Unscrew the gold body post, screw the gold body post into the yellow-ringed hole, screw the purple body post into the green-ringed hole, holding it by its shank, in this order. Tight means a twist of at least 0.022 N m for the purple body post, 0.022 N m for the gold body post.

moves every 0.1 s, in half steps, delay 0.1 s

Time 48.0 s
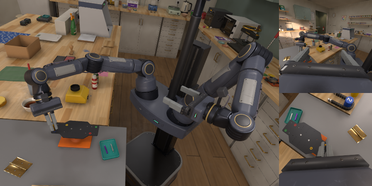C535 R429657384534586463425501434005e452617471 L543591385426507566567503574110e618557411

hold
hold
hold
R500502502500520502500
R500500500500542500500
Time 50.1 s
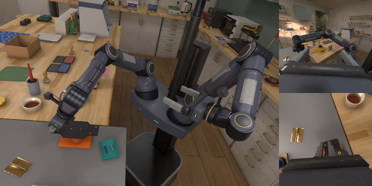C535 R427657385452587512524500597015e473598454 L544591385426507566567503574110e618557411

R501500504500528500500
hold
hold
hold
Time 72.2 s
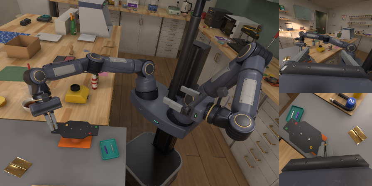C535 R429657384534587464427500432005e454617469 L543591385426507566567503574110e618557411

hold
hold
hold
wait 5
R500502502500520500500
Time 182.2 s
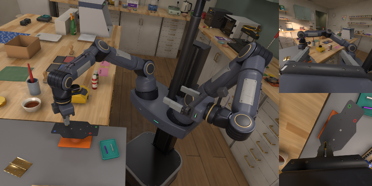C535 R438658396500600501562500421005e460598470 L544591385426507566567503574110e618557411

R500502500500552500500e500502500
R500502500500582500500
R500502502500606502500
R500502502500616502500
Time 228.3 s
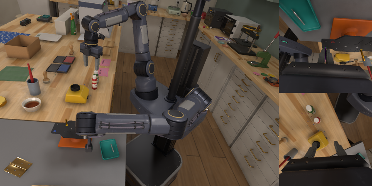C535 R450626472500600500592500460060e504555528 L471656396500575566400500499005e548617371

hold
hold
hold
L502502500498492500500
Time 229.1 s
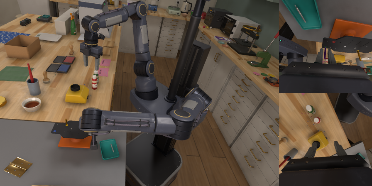C535 R450626472500600500592500460060e504555528 L471656396490579561401500483015e555613367

L504500503476434489500
L502500502478434486500
L501500504481432484500
L502500502483434483500e499436540
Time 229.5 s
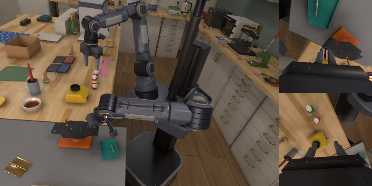C535 R450626472500600500592500460060e504555528 L471656396473589537420500440015e565597368

L502500502485434481500
L502502502488434479500
L502502502490432476500
L500502502493432474500
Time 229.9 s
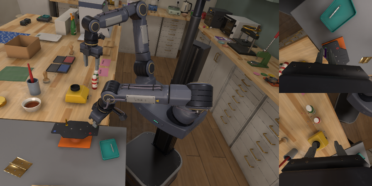C535 R450626472500600500592500460060e504555528 L471656397474596512459500409015e563584378

L500502502496434475500
L500504502499434473500e451506534
L502504500503434474500
L502504500504434480500
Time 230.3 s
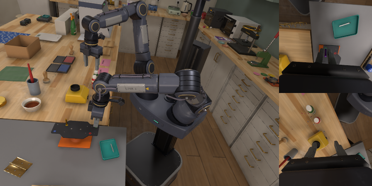C535 R450626473500600500592500460060e504555528 L471656397490600500508501400015e553582388

L502502500502434490500
L502502502501434496500
L502500500500434500500
L502502500500434500500
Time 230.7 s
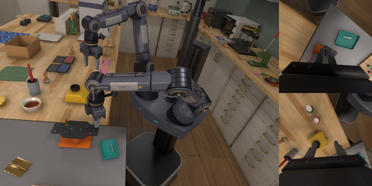C535 R450626473500600500592500460060e504555528 L471657397500600500556500417015e547582392

L502502500500434500500
L502502500500434500500e499494508
L502500500500434500500
L502502500500434500500
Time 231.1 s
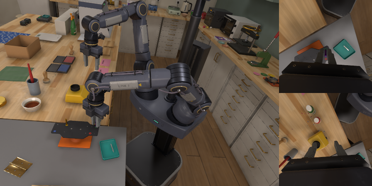C535 R450626473500600500592500460060e504555528 L471657397500600500589500454015e547581395

L502502502500436502500
L502502500500436502500
L502500500500436500500
L502500500500434500500
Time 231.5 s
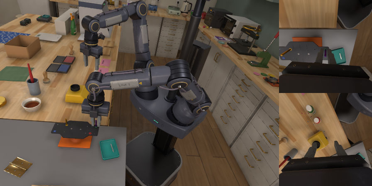C535 R450626473500600500592500460060e504555528 L471657397500600500600500502015e547578398

L502500500500434500500e498496510
L502502502500434500500
L500502500500432500500
L502502500500432500500
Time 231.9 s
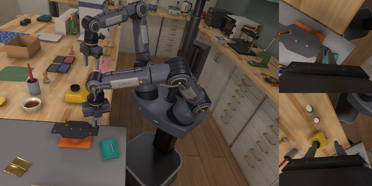C535 R450626473500600500592500460060e504555528 L471657397500600500587500549015e546577401

L502502500500436502500
L502502500500436502500
L502500502500434500500
L502500500500434500500
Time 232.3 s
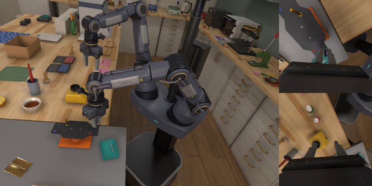C535 R450626473500600500592500460060e504555528 L471657397500600500552500585015e546576404

L502500500500434500500e496498511
L502502500500442500500
L502502502500454500500e493494525
L502502502500470500485e490492531
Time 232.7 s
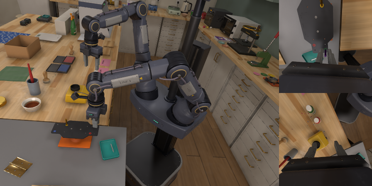C535 R450626473500600500592500460060e504555528 L471657397500600500507500600015e545575407

hold
hold
hold
hold
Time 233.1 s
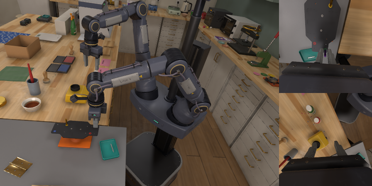C535 R450626473500600500592500460060e504555528 L471657397500600500494500600015e544574411

L502500502500500500500
hold
hold
L502500502500514500500e499498506
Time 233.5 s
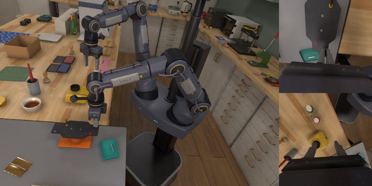C535 R450626472500600500592500460060e504555528 L471657397500600500494500600005e544574411

L502500502500538500500e499498508
L502500500500566500500
L502500500500596500500
L502500500502610500500
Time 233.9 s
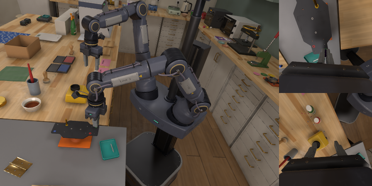C535 R450626473500600500592500460060e504555528 L471657397500600500522500598005e544574412

L502500500502616500500
L502500500500618500500
L502500502500618500500
L502500502500618500500
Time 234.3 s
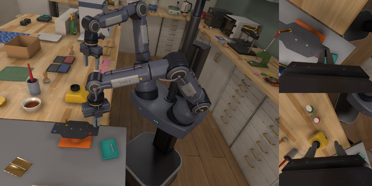C535 R450626473500600500592500460060e504555528 L471657397500600500593500537005e545575406

L502500500502616500500
L502500500502620500500e506516467
L502500502500620500500
L502500502500618500500
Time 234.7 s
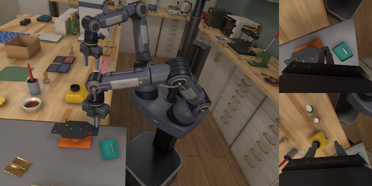C535 R450626472500600500592500460060e504555528 L471657397500600500587500451005e546578400

L502500502500616500500
L502500502500618500500
L502500502500616500500
L502500502502618500500e503520472
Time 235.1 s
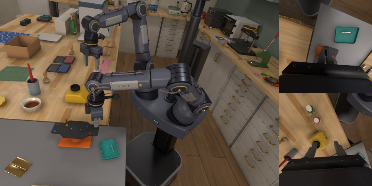C535 R450626472500600500592500460060e504555528 L471657397500600499517499401005e547581395

L502500502502618500500
L502500502500618500500
L502500502500618500500
L502500502500620500500
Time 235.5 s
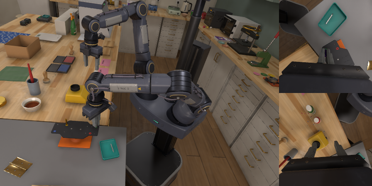C535 R450626472500600500592500460060e504555528 L471657397500600500435500424005e548584390

L502500502500620500500e500522478
L502500502502618500500
L502500502502616500500
L502500502500620500500
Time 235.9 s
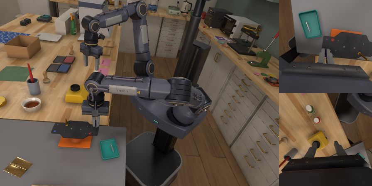C535 R450626472500600500592500460060e504555528 L471657397500600500400500492005e548589386

L502500502500616500500
L502500502502604500500e501522484
L502500502502580500500
L502500502500552500510
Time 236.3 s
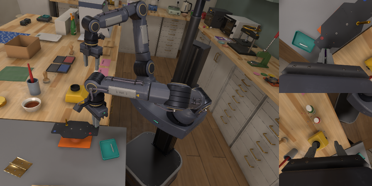C535 R450626472500600500592500460060e504555528 L471657397500600500434500575005e547593383

L502500502500524500500
hold
hold
hold
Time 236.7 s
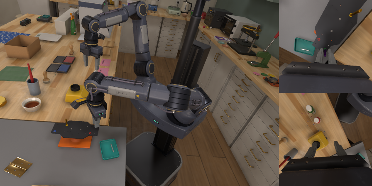C535 R450626473500600500592500460060e504555528 L471657397500600500448500585015e547594382

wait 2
L502502500500474502500
L502502500500446502500
L502500500500418500500
L502500500500394500500e500486510
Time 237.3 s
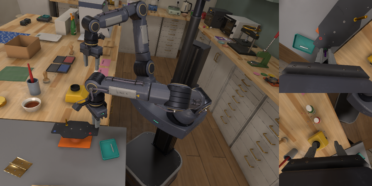C535 R450626472500600500592500460060e504555528 L471657397500600500432500573015e548593382

L502500500500384500500
L502500500500382500500
L502500500500384500500
L502502500500384500500
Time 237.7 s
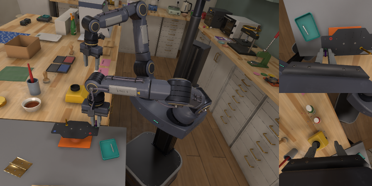C535 R450626472500600500592500460060e504555528 L471657397500600500400500497015e548589385

L502502500500382500500e499484514
L502500502500382500500
L502500500500384500500
L502500500500384500500
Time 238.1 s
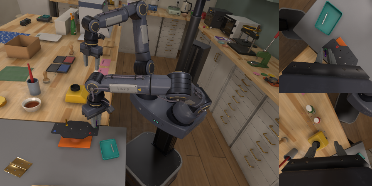C535 R450626472500600500592500460060e504555528 L471657397500600500439500421015e548585389

L502500500500382500500
L502500502500382500500
L502502500500380500500e499488518
L502502500500382500500
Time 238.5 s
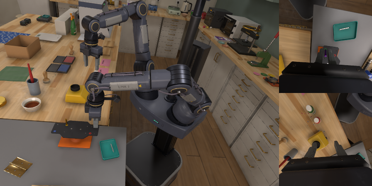C535 R450626473500600500592500460060e504555528 L471657397500600500522500402015e547581395

L502500500500384500500
L502500502500380500500
L502500500500380500500
L502502500500382500500
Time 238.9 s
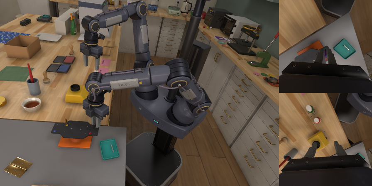C535 R450626473500600500592500460060e504555528 L471657397500600500584500446015e546578399

L502502500500384502500e498490522
L502502500500382500500
L502500500500382500500
L502500502498382500500
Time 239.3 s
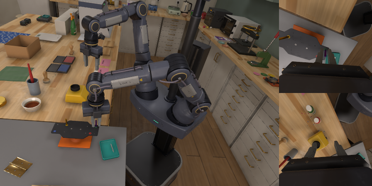C535 R450626473500600500592500460060e504555528 L471657397500600500595500532015e545576405

L502500500498382500500
L502502500500386500500
L502502500500406500500e495496515
L502502500500434500485
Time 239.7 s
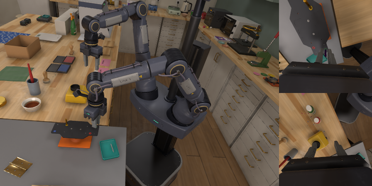C535 R450626473500600500592500460060e504555528 L471657397500600500525500597015e544574412

L502500500500466500500e497496516
L502500502500488500500
hold
L502502500
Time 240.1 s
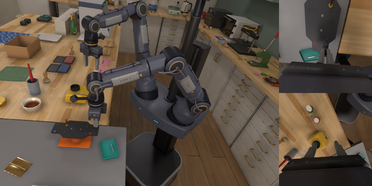C535 R450626473500600500592500460060e504555528 L471657397500600500493500600005e543573414

hold
L502502500500504502500
L502502500500524502500
L502502500500552500500
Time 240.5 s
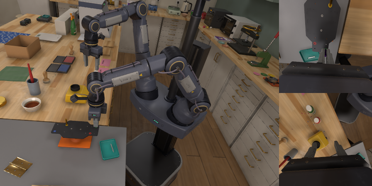C535 R450626473500600500592500460060e504555528 L471657397500600500495500600005e543573414

L502502500500582500500
L502502500500606500500
L502502500500614500500
L502502500500618500500
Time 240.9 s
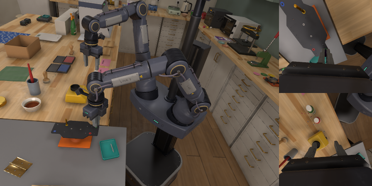C535 R450626473500600500592500460060e504555528 L471657397500600500550500587005e544574411

L502502500500618500500
L502502500500616500500
L502502500500618500500e506514467
L502502502500620498500
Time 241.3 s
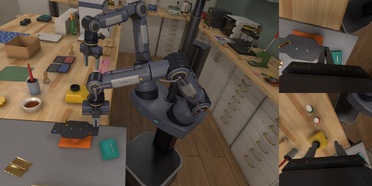C535 R450626473500600500592500460060e504555528 L471657397500600499600500506005e546575405

L502502500500620498500
L502502500502616500500
L502502500502620500500
L502502502500616500500
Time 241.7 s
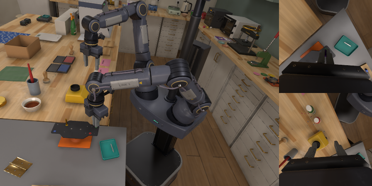C535 R450626473500600500592500460060e504555528 L471657397500600500566500425005e547578398

L502502500500616500500
L502502500500618500500e503520472
L502502500500620500500
L502502500500620500500
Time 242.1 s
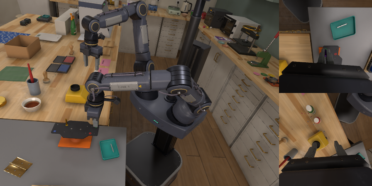C535 R450626473500600500592500460060e504555528 L471657397500600500485500401005e547582393

L502502500500620500500
L502502500500616500500
L502502500500618500500
L502502500500620500500e500522478
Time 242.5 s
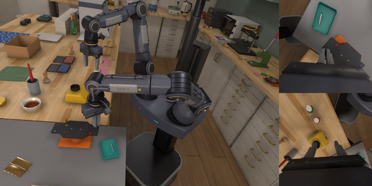C535 R450626473500600500592500460060e504555528 L471657397500600500413500450005e548585389

L502502500500618500500
L502502500500618500500
L502502500500620502500
L502502500500614502500
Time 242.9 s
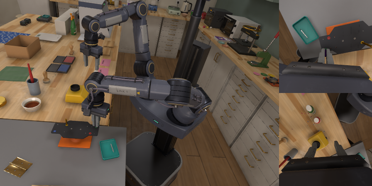C535 R450626473500600500592500460060e504555528 L471657397500600500407500536005e547590385

L502502500500594500500e499520486
L502502500500568500510
L502502500500538500500
hold
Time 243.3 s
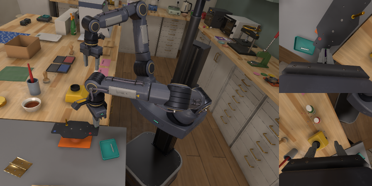C535 R450626473500600500592500460060e504555528 L471657397500600500446500584005e548593382

hold
hold
hold
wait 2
L502500502500476500500
